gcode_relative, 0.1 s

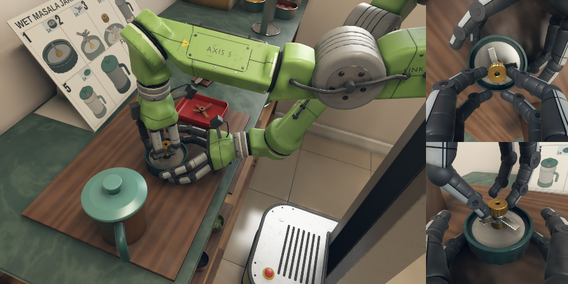R 485 245 40, 90 36 -26, 37 -93 -1, 126, tips 18 -73 147, 18 70 148, -18 55 146, -18 -51 146. L 506 262 76, 1 -1 -100, -80 61 -1, 25, tips 19 20 147, 18 -21 147, -18 -14 145, -18 13 145. Base. Camera 262 664 568, 20 -67 -71, -93 -35 7

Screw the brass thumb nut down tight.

T2 G91 G1 X-0.1 Y0.0 Z-0.4 A0.0 B0.0 C2.0 S28.4
